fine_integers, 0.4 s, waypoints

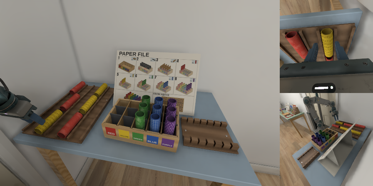R 316 185 69, 36 3 -93, -11 99 -1, 44. Camera 94 -320 427, 80 26 -54, 30 -95 -1
31592,18542,6877,-1592,27686,195,4378

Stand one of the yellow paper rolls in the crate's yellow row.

31482,18891,6591,-1627,27708,256,4378
